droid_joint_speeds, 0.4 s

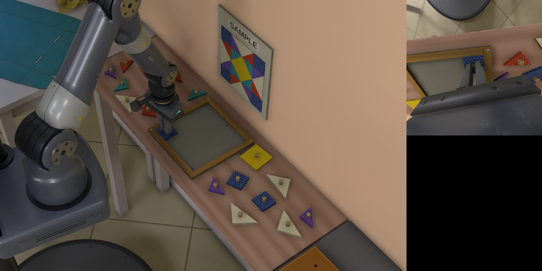R joints -23 49 105 -1 26 3, 410 146 29, 1 0 -100, -35 94 -1, 9. Torso joints 532. Base. Camera -40 -1082 1496, 28 59 -76, 90 -43 -1

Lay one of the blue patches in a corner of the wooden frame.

[0.00, -0.01, 0.01, 0.00, 0.00, -0.01, 0.82, 0.000, 0.000, 0.000, 0.000]
